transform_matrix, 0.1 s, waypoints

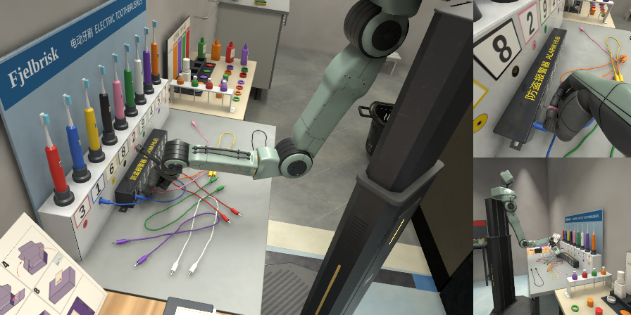R 467 409 22, 18 48 -86, 59 -75 -30, 0, tips 24 41 129, 25 67 131, 8 54 75, -14 51 67. Base. Camera -314 815 844, 55 -58 -60, -66 -75 11
matrix: 0.786 0.591 0.181 0.467 0.453 -0.750 0.483 0.409 0.422 -0.297 -0.857 0.022; gripper: 0.000; thumb: 0.024 0.041 0.129; index: 0.025 0.067 0.131; middle: 0.008 0.054 0.075; ring: -0.014 0.051 0.067
base: 0.000 0.000 0.000

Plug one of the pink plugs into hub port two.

matrix: 0.786 0.591 0.182 0.470 0.452 -0.750 0.483 0.412 0.422 -0.298 -0.856 0.022; thumb: 0.025 0.046 0.127; index: 0.026 0.062 0.129; middle: 0.008 0.053 0.076; ring: -0.014 0.052 0.067
base: 0.001 0.000 0.001
